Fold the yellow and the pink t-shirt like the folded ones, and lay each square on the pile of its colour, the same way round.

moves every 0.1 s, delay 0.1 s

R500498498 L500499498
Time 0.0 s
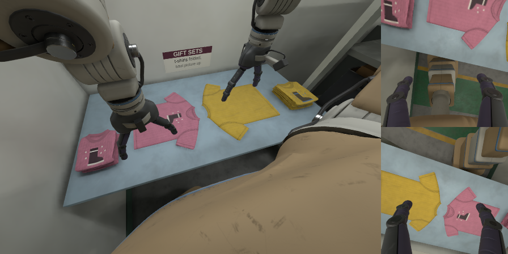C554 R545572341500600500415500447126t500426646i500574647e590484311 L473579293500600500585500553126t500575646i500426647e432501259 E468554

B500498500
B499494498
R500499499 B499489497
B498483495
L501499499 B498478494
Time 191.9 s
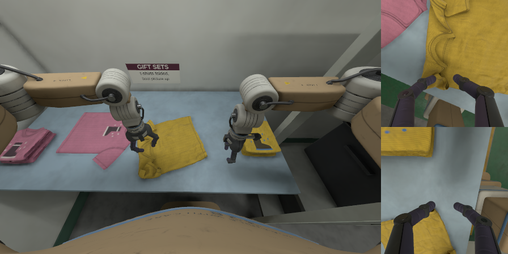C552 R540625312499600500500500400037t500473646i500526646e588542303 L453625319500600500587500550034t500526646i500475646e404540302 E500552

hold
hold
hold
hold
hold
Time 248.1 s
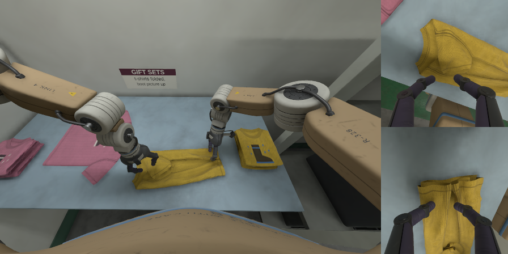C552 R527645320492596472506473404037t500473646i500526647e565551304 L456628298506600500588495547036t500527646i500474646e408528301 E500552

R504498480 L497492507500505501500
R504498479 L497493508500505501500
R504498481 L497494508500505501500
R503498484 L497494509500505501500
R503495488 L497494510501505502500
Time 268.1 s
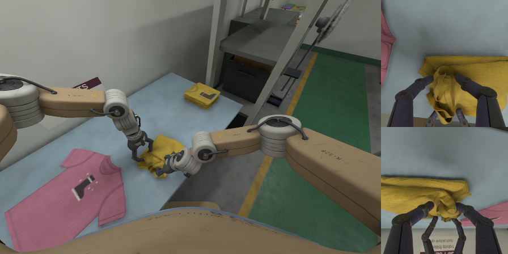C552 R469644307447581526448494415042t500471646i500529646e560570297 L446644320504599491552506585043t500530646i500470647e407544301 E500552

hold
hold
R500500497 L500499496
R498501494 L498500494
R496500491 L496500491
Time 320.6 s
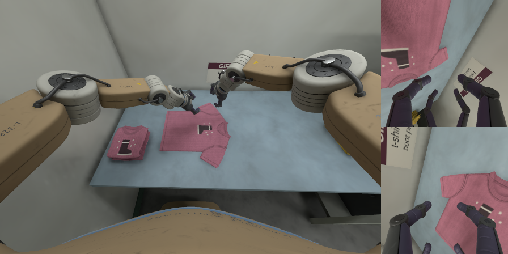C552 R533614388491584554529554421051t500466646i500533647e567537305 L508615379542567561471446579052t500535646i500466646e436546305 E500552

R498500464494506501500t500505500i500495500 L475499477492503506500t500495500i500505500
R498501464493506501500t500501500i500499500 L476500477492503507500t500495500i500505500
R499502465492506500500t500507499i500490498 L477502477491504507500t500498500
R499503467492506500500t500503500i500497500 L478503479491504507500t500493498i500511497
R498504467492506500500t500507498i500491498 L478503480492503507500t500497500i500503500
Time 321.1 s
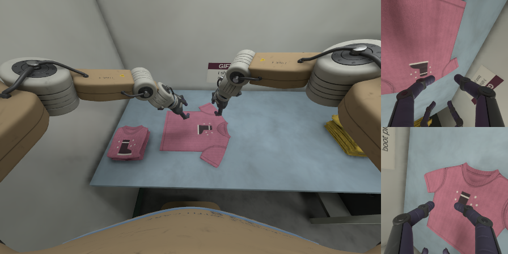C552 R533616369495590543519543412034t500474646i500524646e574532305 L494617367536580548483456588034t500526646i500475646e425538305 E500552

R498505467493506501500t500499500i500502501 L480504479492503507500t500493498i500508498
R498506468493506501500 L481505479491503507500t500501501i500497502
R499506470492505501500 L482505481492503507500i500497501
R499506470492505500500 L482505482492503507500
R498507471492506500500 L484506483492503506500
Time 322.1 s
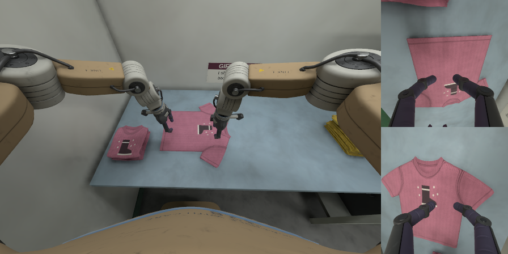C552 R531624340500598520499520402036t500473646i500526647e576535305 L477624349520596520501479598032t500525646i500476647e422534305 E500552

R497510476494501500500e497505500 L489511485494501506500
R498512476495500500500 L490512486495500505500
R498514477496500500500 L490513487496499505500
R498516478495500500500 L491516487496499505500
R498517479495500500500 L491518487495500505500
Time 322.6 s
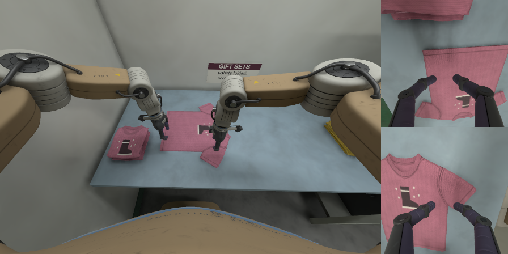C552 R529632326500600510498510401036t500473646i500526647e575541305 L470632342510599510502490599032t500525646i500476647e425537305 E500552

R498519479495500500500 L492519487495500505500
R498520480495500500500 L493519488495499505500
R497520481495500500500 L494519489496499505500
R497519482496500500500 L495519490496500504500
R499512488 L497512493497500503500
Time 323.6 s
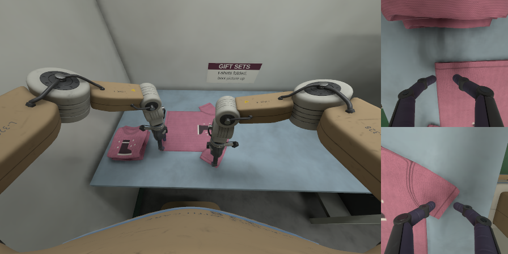C552 R528645315500600500498500400036t500473646i500526647e574550304 L466645336500600500502500600032t500525646i500476647e432545305 E500552

R503507499 L500507499
R504510499 L500511499
R504512499 L500512499
R503512498 L501511499
R503509498 L500508499
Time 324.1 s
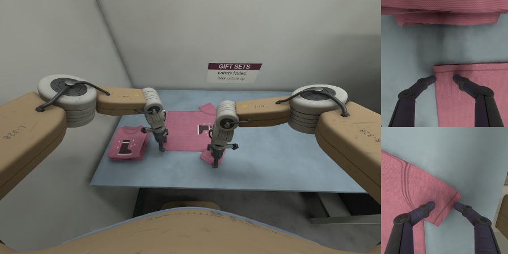C552 R529651315500600500498500400036t500473646i500526647e574554303 L466651336500600500502500600032t500525646i500476647e434549305 E500552

R502504498 L500504499
hold
hold
R501501501t500504500i500496500 L500501500t500496500i500505500
R501501503 L500501501
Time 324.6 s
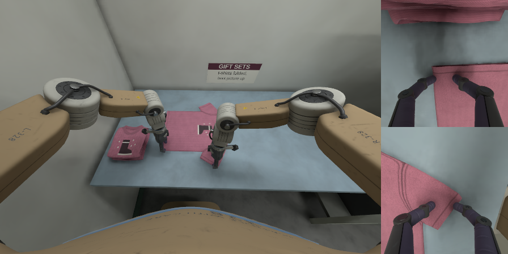C552 R530652316500600500498500400035t500473646i500525646e574554304 L467652336500600500502500600031t500524646i500476646e434550305 E500552

R501501504t500504500 L500501502t500496500
R500501503t500504501i500496501 L499500501t500496500i500504500
R500501503t500504501 L499500501t500496500i500504500
R500501503t500504501i500497501 L499500501i500504500
R500501502t500505500i500496500 L500500500t500497501i500504501
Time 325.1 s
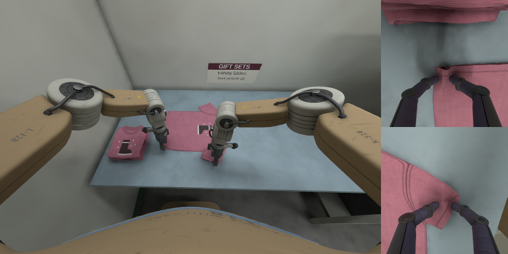C552 R530652318500600500498500400020t500482646i500519646e573554304 L466652339500600500502500600016t500516645i500483646e436550305 E500552

R500501501t500505500i500496500 L500500500t500497501i500504500
R500501501t500505500i500496501 Lt500497501i500505500
Rt500505500i500497501 L499501499t500496500i500505500
Rt500504500i500496500 Lt500496500i500505500
R501501499t500505500i500496500 L500501498t500496500i500505500
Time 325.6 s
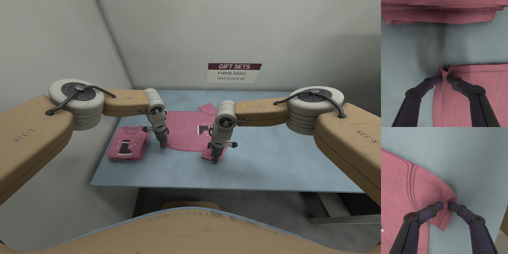C552 R530652319500600500498500400008t500489646i500514646e573554304 L466652339500600501502499600006t500511646i500488647e437550305 E500552

Rt500505500i500496500 Lt500496500i500505500
Rt500504500i500497501 Lt500496500i500505500
Rt500504500i500496501 Lt500500501i500506500
Rt500505500 Lt500495498i500509497
Rt500505498i500493498 Lt500485492i500523488
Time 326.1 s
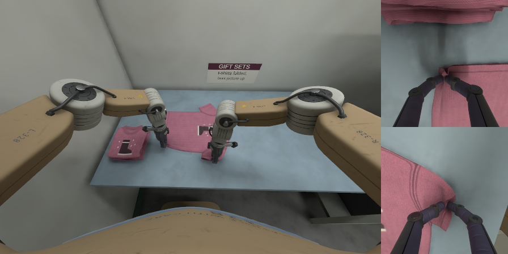C552 R530651319500600500498500400001t500493647i500511647e573554304 L467651340500600500502500600001t500509647i500492648e437550305 E500552

Rt500516492i500478489 Lt500475486i500534477
Rt500524485i500466479 Lt500473484i500537474
Rt500527483i500463476
R500500498 L499501497i500537475
R500493495 L499499493
R500485491 L500496489
R500479490 L500493486
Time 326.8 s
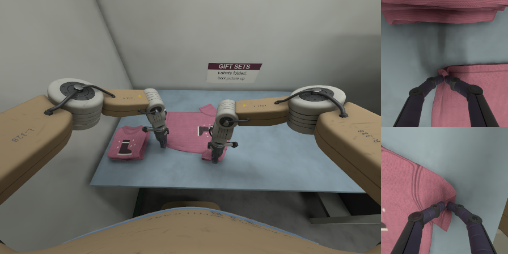C552 R530650318500600500498500400000t500494646i500510647e573553304 L467651338500600500502500600000t500508646i500492647e436550304 E500552

R500477490 L500490485e492490502
R500475491e503482503 L500488485
R500474492e501478503 L500488484
R500472492e501475502 L499486482
R500470493e501470501 L499483479
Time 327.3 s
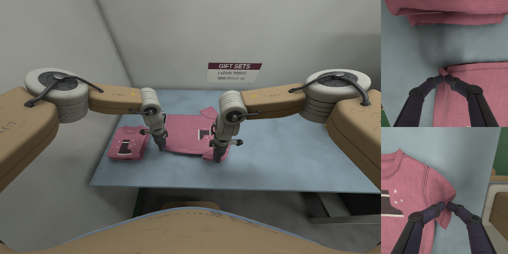C552 R530637314500600501498501400000t500494646i500510647e576545305 L467646331500600500502500600000t500508646i500492647e430545305 E500552

R500468493e500468501 L500481478
R500467493e500467499 L500479477
R500467494e499467497 L500478478
R500468495 L499478480
R500470496 L500478483
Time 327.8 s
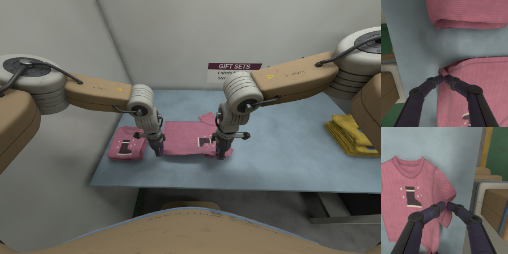C552 R530620311500600501498501400000t500494646i500510647e577527305 L467636320501600501502499600000t500508646i500492647e423538305 E500552

R501472497e501477495 L500478487
R500473497e500474494 L500479488
R500475497e500478494 L500479488
R500476497 L500478489
R500476498 L500478491
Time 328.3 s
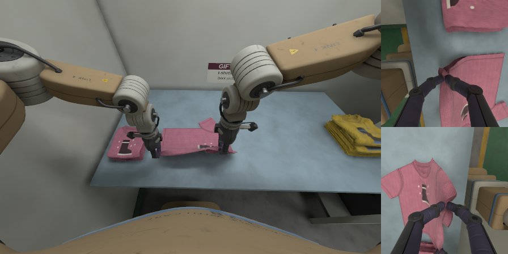C552 R530607310500600501498501400000t500494646i500510647e578515302 L466625313501600501502499600000t500508646i500492647e420531305 E500552

R500477498 L500478493
R500479498 L501479495e501482497
R500487498 L500487497
L500494498
hold
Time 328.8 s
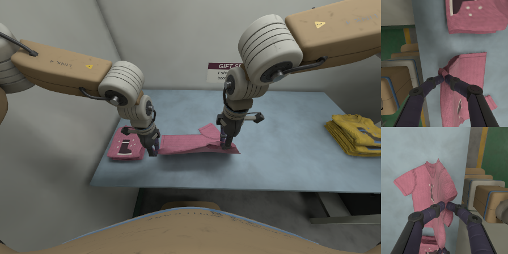C552 R530597309500600500498500400000t500494646i500510647e579508299 L466616311500600500502500600000t500508646i500492647e419523303 E500552

hold
hold
hold
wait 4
B494500500
B483500500
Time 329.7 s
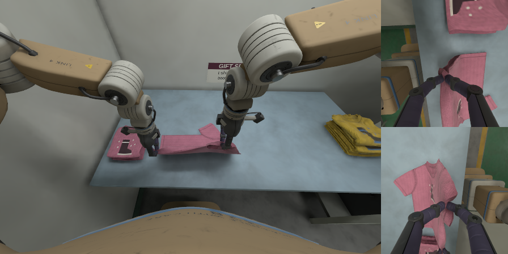C552 R530597309500600500498500400000t500494646i500510647e579508299 L467616311500600500502500600000t500508646i500492647e419523303 E500552

B470500500
B457500499
B448500499
B440500499
B437499499
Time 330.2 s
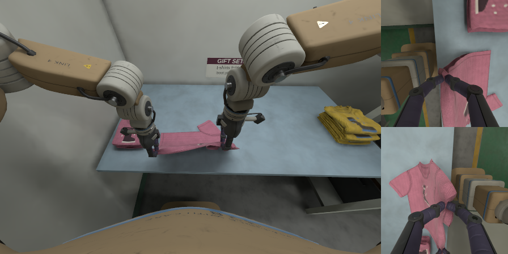C552 R530597309500600500498500400000t500494646i500510647e579508302 L466616310500600500502500600000t500508646i500492647e419522306 E500552

B435499499
B438500499
B443500499
B451500499
B461500499
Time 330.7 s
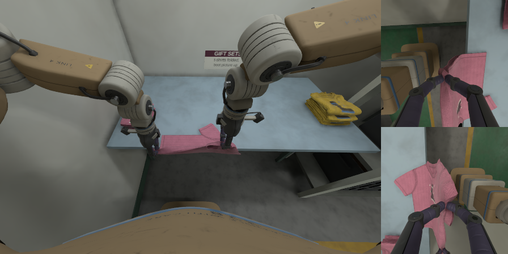C552 R530597310500600500498500400000t500494646i500510647e579508303 L466616311500600500502500600000t500508646i500492647e419523307 E500552

B474500499
B488499500
hold
hold
hold
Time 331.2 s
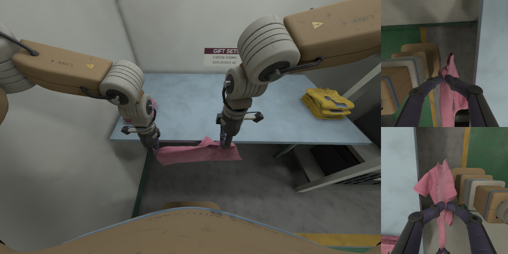C552 R530598310500600500498500400000t500494646i500510647e579509300 L466616312500600500502500600000t500508646i500492647e419523304 E500552

hold
R500498496
hold
hold
hold
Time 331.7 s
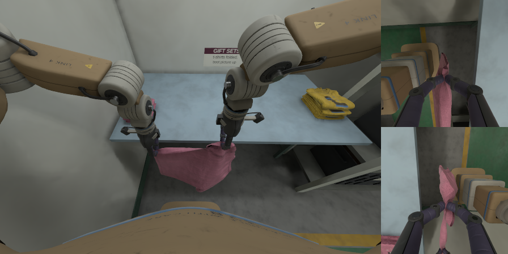C552 R530598310500600500498500400000t500494646i500510647e579508299 L466616311500600500502500600000t500508646i500492647e419523303 E500552

L500499499
hold
hold
hold
hold
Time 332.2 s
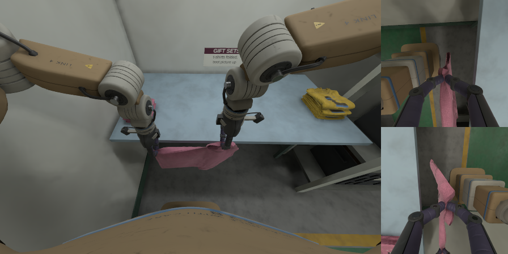C552 R530598310500600500498500400000t500494646i500510647e579508299 L466616311500600500502500600000t500508646i500492647e419523303 E500552

B501498500
B507492500
B517484500
B526475500
B532469500
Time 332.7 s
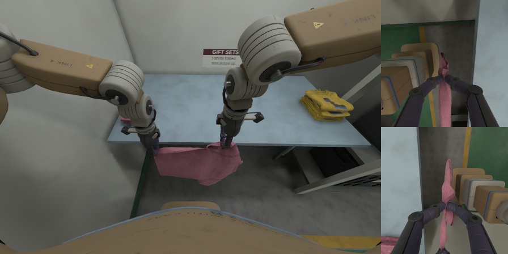C552 R530597310500600500498501400000t500495646i500511647e579509299 L467616312501600500502500600000t500508646i500492647e419523303 E500552

B534467500
B532469500
B527474500
B518482500
B509492500
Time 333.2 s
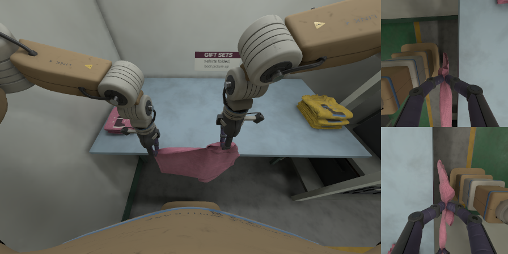C552 R530598309500600500498500400000t500495646i500511647e577508297 L466616310500600500502500600000t500508646i500492647e417523301 E500552

B507498500
B514500500
B523499500
B530498500
B533498500
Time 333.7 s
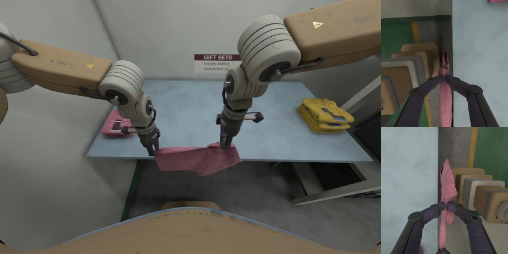C552 R530597310500600500498500400000t500494646i500510647e579509299 L467616312501600500502500600000t500508646i500492647e419523303 E500552

B530498500
B525498500
B517499500
B507500500
hold
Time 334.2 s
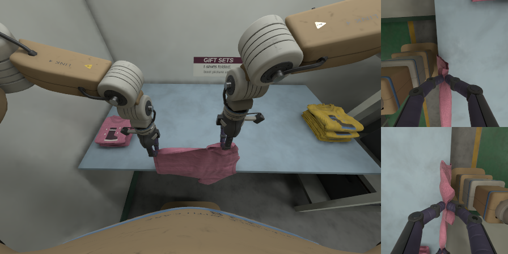C552 R530598309500600500498500400000t500494646i500510647e579508298 L466616310500600500502500600000t500508646i500492647e419523302 E500552

hold
hold
hold
hold
hold
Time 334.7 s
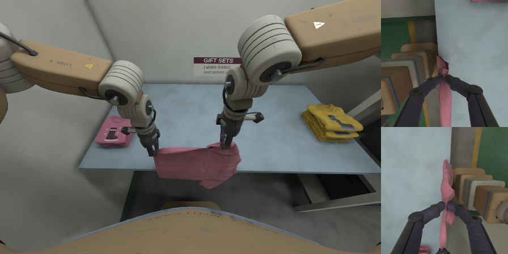C552 R530598310500600500498500400000t500494646i500510647e579508299 L466616311500600500502500600000t500508646i500492647e419523303 E500552

hold
hold
hold
hold
hold
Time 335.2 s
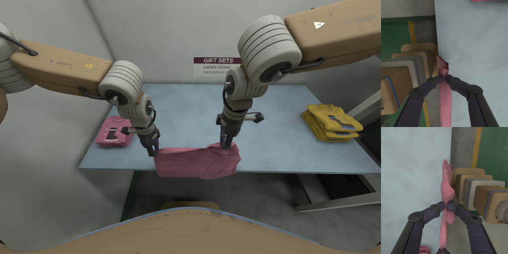C552 R530598310500600500498500400000t500494646i500510647e579508299 L466616311500600500502500600000t500508646i500492647e419523303 E500552

hold
hold
hold
hold
hold
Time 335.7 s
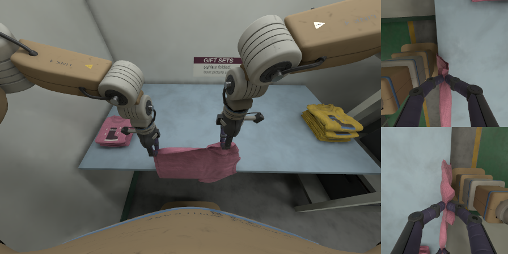C552 R530598310500600500498500400000t500494646i500510647e579508299 L466616311500600500502500600000t500508646i500492647e419523303 E500552

hold
hold
hold
hold
hold
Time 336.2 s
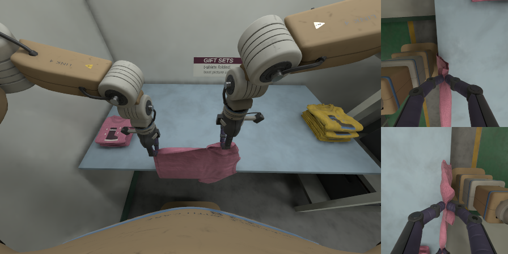C552 R530598310500600500498500400000t500494646i500510647e579508299 L466616311500600500502500600000t500508646i500492647e419523303 E500552

hold
hold
hold
hold
hold
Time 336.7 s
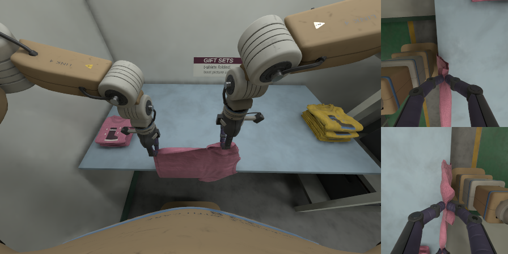C552 R530598310500600500498500400000t500494646i500510647e579508299 L466616311500600500502500600000t500508646i500492647e419523303 E500552

hold
hold
hold
R500499509501500500500e497497499 L500499506
R500500521e493494498 L500500513
R500501526502499500500e492496499 L500502516500499500500
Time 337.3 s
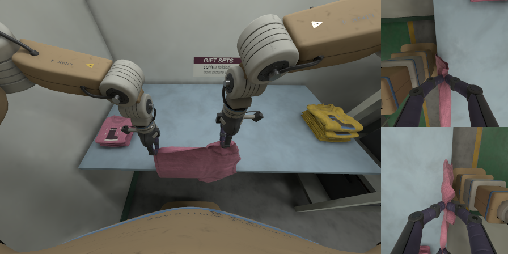C552 R530598312500600501498501400000t500494646i500510646e579508299 L466616313500600500502500600000t500508646i500492647e419523303 E500552

R501502526 L500503516
R501503525502499500500 L500503516
R500504523503499500500 L500503515501499500500
R500505523 L500504515
R500505523503499500500 L500505514500499500500
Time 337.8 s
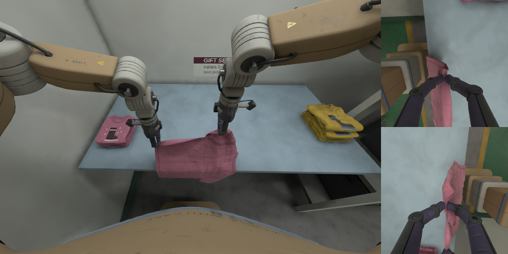C552 R530600326500600503500503400000t500494646i500510646e575508299 L466618322500600500501500600000t500508646i500492647e421524304 E500552

R501507524 L500505514
R501509524503500500500 L500506514
R500512523503500500500 L500507514
R500514522503500501500 L500508514
R500516522503500501500 L500510514
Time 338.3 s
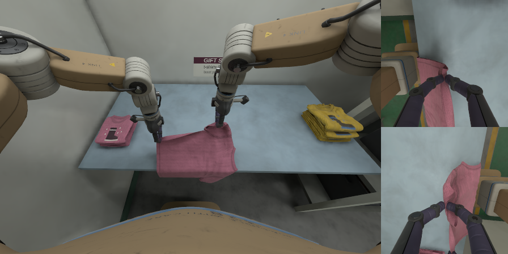C552 R530606340500600507500507400000t500494646i500510646e569513301 L466622330500600499500501600000t500508646i500492647e425527305 E500552

R501518522504500500500 L501511513
R500520520 L500511512
R500520519503500500500 L500511512
R500521518504500500500 L500512511
R500522517504500500500 L500513510
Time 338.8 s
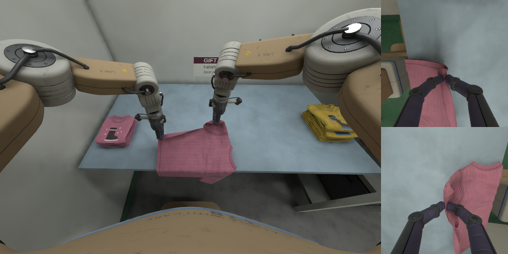C552 R530617351500599511500511401000t500494646i500510646e563523303 L467629338500600499500501600000t500508646i500492647e430533305 E500552

R501524516504500500500e487531502 L500514510
R501525514504500500500e487534500 L500515509
R501527512504501500500e485533498 L500517508
R500528512504500500500e481532495 L500517508
R500530511504500500500e478536492 L500518507
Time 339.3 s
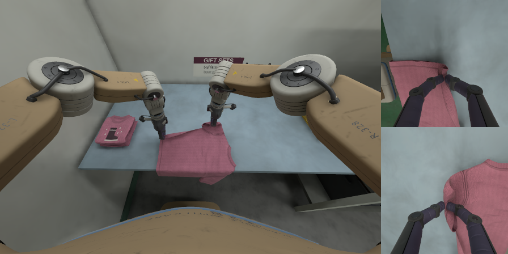C552 R530631360500599517500517401000t500494646i500510646e556538304 L466638343500600499500501600000t500508646i500492647e437540305 E500552

R500529510504500500500e476539488 L500518506
R500517505 L500510503
hold
hold
hold
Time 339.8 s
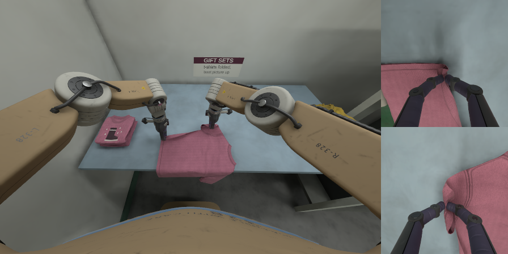C552 R530642365500598520500520402000t500494646i500510646e548552300 L467645346500600500500500600000t500508646i500492647e442547304 E500552

hold
hold
R502497496
R503497496 L500498497
R503497496
hold
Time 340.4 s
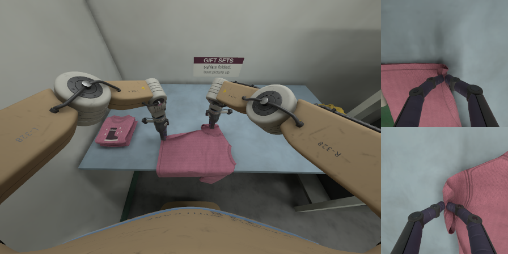C552 R530641364500598520500520402000t500494646i500510646e549551300 L467644346500600500500500600000t500508646i500492647e442546304 E500552

hold
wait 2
B501500500
B504500500
B510500500
B518500500
